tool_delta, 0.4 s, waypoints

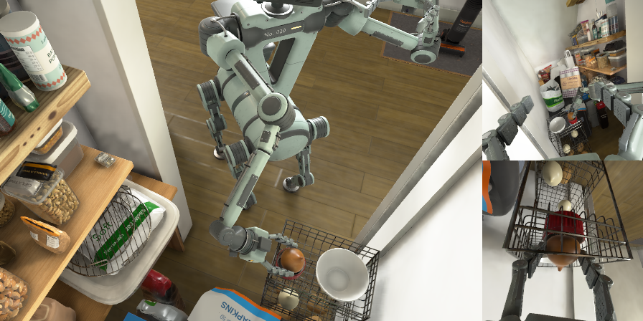R 146 975 339, 77 64 -5, 19 -15 97, 68. L 359 475 739, -60 7 -80, -79 11 60, 116. Camera 1627, 1 82 57, 100 -1 0

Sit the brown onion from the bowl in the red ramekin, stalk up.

R499500499500500500512 L500500500
